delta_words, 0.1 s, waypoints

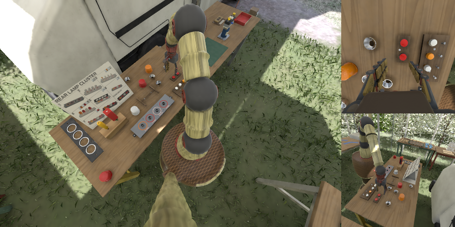R 8 804 728, 0 100 0, 83 0 -56, 68. Base. Camera 895, 0 92 39, 100 0 0

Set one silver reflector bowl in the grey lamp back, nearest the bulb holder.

R right 9 down 7 near 5 cw 5 B501500500
